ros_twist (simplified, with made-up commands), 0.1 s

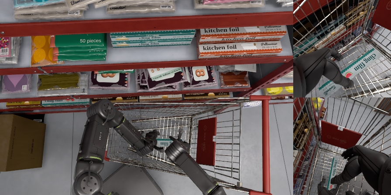R 464 121 864, 3 50 -86, 45 -78 -44, 70, tips 13 -2 105, 18 81 105, 3 81 105, -10 81 102, -24 82 89. L 395 189 681, 2 -37 -93, -70 -67 25, 70, tips 13 2 105, 20 -81 105, 5 -81 105, -8 -34 55, -18 -33 50. Camera 303 165 1986, 16 19 -97, 78 -63 0

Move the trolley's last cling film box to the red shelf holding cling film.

right_twist: {linear: {x: 0.018, y: -0.045, z: -0.219}, angular: {x: 0.45, y: 0.37, z: -0.40}}
right_gripper: {position: 0.070}
right_thumb: {thumb_x: 0.000, thumb_y: 0.000, thumb_z: 0.000}
right_index: {index_x: 0.000, index_y: 0.000, index_z: 0.000}
right_middle: {middle_x: 0.000, middle_y: 0.000, middle_z: 0.000}
right_ring: {ring_x: 0.000, ring_y: 0.000, ring_z: 0.000}
right_little: {little_x: 0.000, little_y: 0.000, little_z: 0.000}
left_twist: {linear: {x: 0.004, y: -0.029, z: -0.114}, angular: {x: 0.39, y: 0.39, z: 0.08}}
left_gripper: {position: 0.070}
left_thumb: {thumb_x: 0.000, thumb_y: 0.000, thumb_z: 0.000}
left_index: {index_x: 0.000, index_y: 0.000, index_z: 0.000}
left_middle: {middle_x: 0.000, middle_y: 0.000, middle_z: 0.000}
left_ring: {ring_x: 0.000, ring_y: 0.000, ring_z: 0.000}
left_little: {little_x: 0.000, little_y: 0.000, little_z: 0.000}
